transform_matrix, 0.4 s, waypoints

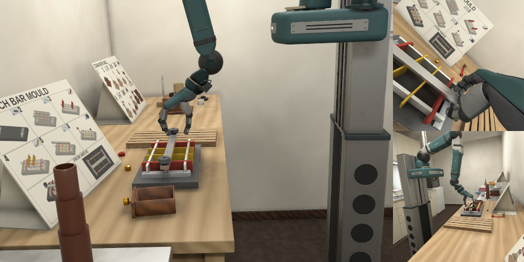R 448 41 85, 0 0 -100, 100 7 0, 40, tips 16 20 124, 24 74 125, 7 76 125. Base. Camera 184 1248 412, 16 -95 -26, -99 -15 -5
matrix: -0.065 0.998 -0.004 0.448 0.998 0.065 -0.001 0.041 -0.001 -0.004 -1.000 0.085; gripper: 0.040; thumb: 0.016 0.020 0.124; index: 0.024 0.074 0.125; middle: 0.007 0.076 0.125
base: 0.000 0.000 0.000

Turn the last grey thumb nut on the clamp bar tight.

matrix: 0.005 1.000 -0.002 0.453 1.000 -0.005 0.000 0.013 0.000 -0.002 -1.000 0.085; thumb: 0.016 0.019 0.124; middle: 0.006 0.074 0.125
